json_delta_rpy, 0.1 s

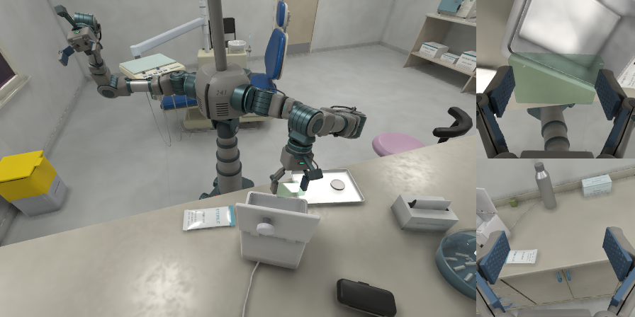R 449 -242 539, 69 67 -27, 65 -74 -17, 96. L 402 479 252, 20 0 -98, 66 -73 14, 84. Base. Camera 851 576 773, -64 -38 -67, -49 87 -3

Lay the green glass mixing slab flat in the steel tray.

{"right": {"position": {"x": 0.0, "y": 0.5, "z": 0.1}}, "left": {"position": {"x": -21.5, "y": 3.9, "z": -1.4}, "rotation": {"roll": 0.4, "pitch": -1.7, "yaw": -0.8}, "grip": 0.78}}
